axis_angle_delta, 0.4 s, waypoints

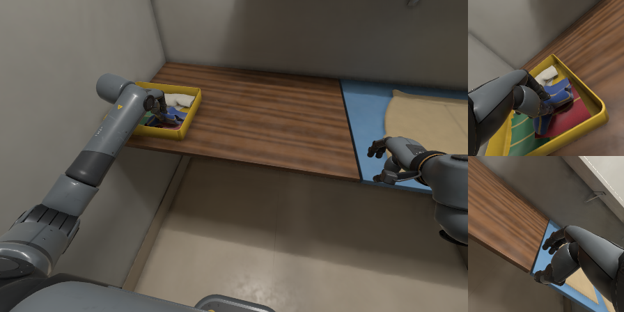R 514 -279 118, 25 0 -97, 97 0 25, 50, tips 17 13 124, 27 80 125, 6 80 125, -13 40 67. L 658 386 59, 12 -2 -99, -99 -1 -12, 0, tips 17 -35 125, 24 -51 125, 6 -51 126, -14 -43 56. Base. Head 11 50. Camera 125 15 547, 62 13 -77, 20 -98 0

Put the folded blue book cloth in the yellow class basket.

right position: 0.0 0.0 0.0; gripper: 5.0; thumb: 0.0 0.0 0.0; index: 0.0 -0.1 0.0; middle: 0.0 -0.1 0.0; ring: 0.0 0.0 0.0
left position: -0.8 0.0 -0.4; rotation: -0.04 1.00 0.01 2.0; thumb: 0.3 -2.7 -1.0; index: -0.1 1.3 -0.5; middle: 0.0 1.2 -0.6; ring: 0.0 0.0 0.0
base: 0.0 0.0 0.0
